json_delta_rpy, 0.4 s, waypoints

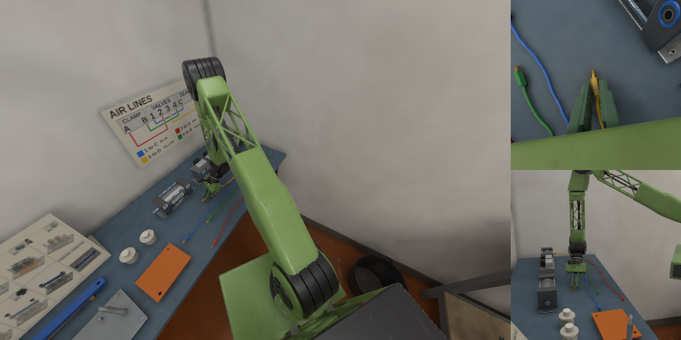R 667 215 6, -18 55 -82, 95 30 0, 14. Base. Head -23 47. Camera 13 163 877, 63 -27 -73, -39 -92 0

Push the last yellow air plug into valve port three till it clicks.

{"arm": {"position": {"x": 0.4, "y": -0.2, "z": 7.4}, "rotation": {"roll": 0.0, "pitch": 0.0, "yaw": -0.5}, "grip": 0.00}, "base": {"forward": -0.1, "left": 0.1, "turn_left": 0.0}, "head": {"pan": 0.7, "tilt": -0.1}}
